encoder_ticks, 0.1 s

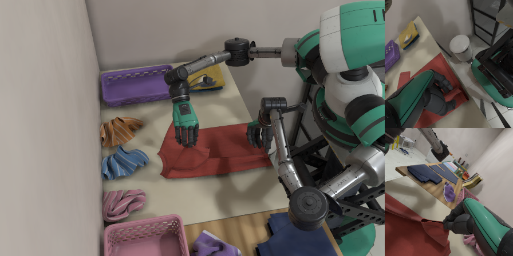R joints 90 34 -67 79 115 -72 -55, 569 -34 896, -3 21 -98, -6 98 21, 0, tips 13 41 126, 21 47 124, 3 52 126, -13 47 122, -27 49 109. L joints 85 26 -76 127 77 -87 7, 314 -28 828, 0 34 -94, 0 94 34, 25, tips 15 -27 124, 21 -67 125, 4 -67 125, -13 -67 121, -28 -69 109. Torso joints 150. Base. Camera 733 790 1772, -14 -71 -69, -98 19 0
3072,2440,1288,2947,3358,1224,1427,0,13,41,126,21,47,124,3,52,126,-13,47,122,-27,49,109,3017,2346,1181,3498,2919,1054,2131,25,15,-27,124,21,-67,125,4,-67,125,-13,-67,121,-28,-69,109,150,0,0,2048

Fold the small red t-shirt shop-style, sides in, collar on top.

3090,2401,1281,2924,3341,1221,1443,0,16,58,120,20,41,122,4,46,123,-13,48,122,-27,50,109,3017,2346,1181,3498,2920,1055,2130,24,15,-27,124,21,-66,125,4,-66,125,-13,-67,121,-28,-69,109,150,0,0,2048
